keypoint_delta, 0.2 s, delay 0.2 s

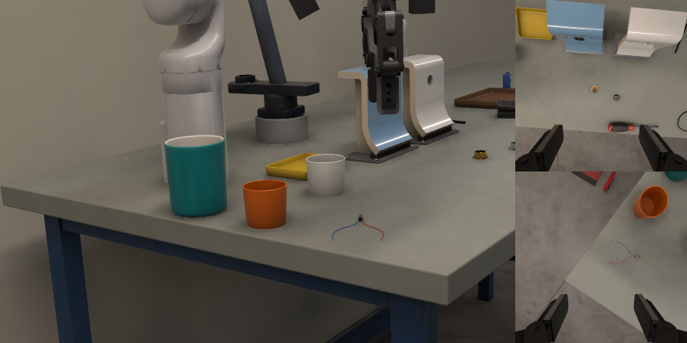R 128 122 848, 0 100 0, 3 0 100, 76. L 339 15 1278, 0 100 0, 57 0 82, 85. Camera 1092, -1 23 97, 100 5 0

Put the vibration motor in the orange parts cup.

R491530559533500540466500460 L500500500
